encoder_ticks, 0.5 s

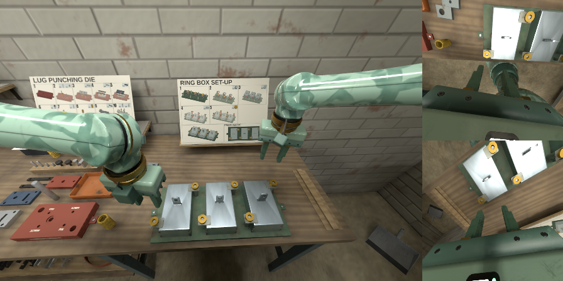R joints 124 43 -121 110 132 -88 103, 443 -211 230, 0 0 -100, 31 95 0, 40. L joints 115 42 -106 135 126 -93 -72, 321 146 216, 1 0 -100, -17 -98 0, 40. Torso joints 375. Base. Camera 138 -4 570, 76 -4 -65, -5 -100 0
3458,2538,676,3301,3553,1047,3218,40,3355,2524,839,3586,3477,993,1230,40,375,0,0,2048

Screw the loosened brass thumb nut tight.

3458,2537,676,3301,3554,1046,3219,40,3386,2589,837,3600,3522,958,1192,40,375,0,0,2048
